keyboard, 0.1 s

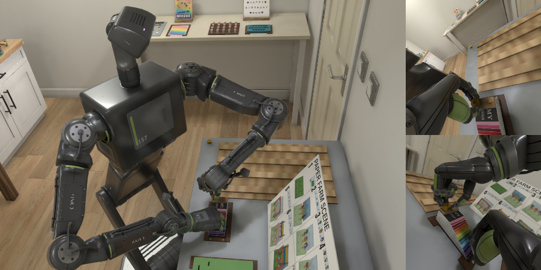R -33 1026 783, 26 92 28, 90 -34 28, 0, tips 21 44 80, 18 46 124, 6 44 74, -10 40 66, -22 38 60. L -29 999 888, 0 100 -1, 25 -1 -97, 12, tips 16 -32 124, 24 -57 125, 6 -62 124, -9 -40 60, -21 -41 54. Base. Camera 1069, -5 63 78, 100 7 0

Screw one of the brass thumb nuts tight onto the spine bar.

L> a1 s1 e12 x12 thumb 0 -2 -1 index 0 2 -1 middle 0 3 0 little 0 0 -1
